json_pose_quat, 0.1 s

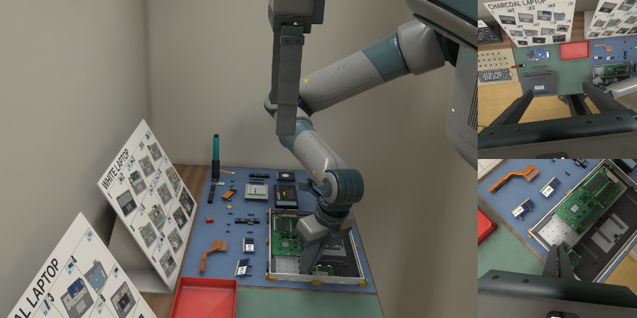R 376 -129 31, 18 -28 -94, -84 -55 0, 5. L 486 194 513, 0 0 -100, 0 -100 0, 128. Base. Camera 550 908 736, -1 -92 -39, -100 -1 3
{"right": {"position": [0.376, -0.129, 0.031], "rotation": [0.081, 0.868, -0.468, 0.145], "gripper": 0.005}, "left": {"position": [0.486, 0.194, 0.513], "rotation": [0.001, 1.000, 0.001, -0.001], "gripper": 0.128}, "base": [0.000, 0.000, 0.000]}

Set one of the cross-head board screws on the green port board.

{"right": {"position": [0.376, -0.129, 0.029], "gripper": 0.000}}
